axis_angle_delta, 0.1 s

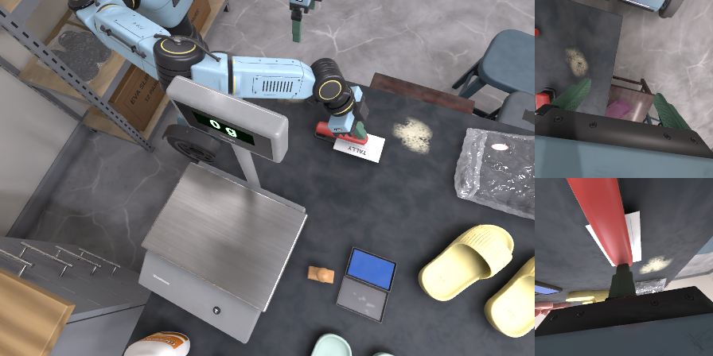R 717 -251 846, 57 0 -82, 0 100 0, 0. L 475 -19 930, 0 0 -100, 0 100 0, 110. Camera 651 -640 1526, -17 27 -95, 93 36 -7

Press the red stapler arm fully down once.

right position: 0.0 -0.1 -1.3; rotation: -0.86 0.51 0.00 0.6
left position: 0.0 0.0 0.0
